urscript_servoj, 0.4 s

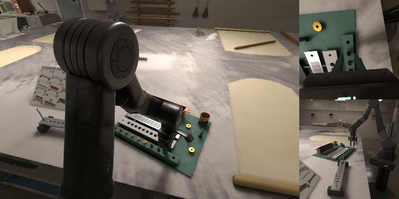R joints 76 33 101 0 46 -87, 99 -419 79, 0 0 -100, -19 98 0, 32. Torso joints 482. Base. Camera -112 -66 677, 53 -59 -61, -74 -67 0
servoj([1.3221, 0.5750, 1.7696, 0.0024, 0.7952, -1.5180])
rq_move(182)
set_torso([0.482])
set_base([0.000, 0.000, 0.0000])

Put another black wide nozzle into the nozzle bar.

servoj([1.3163, 0.5748, 1.7706, 0.0011, 0.7949, -1.5113])
set_base([0.000, 0.000, -0.0001])
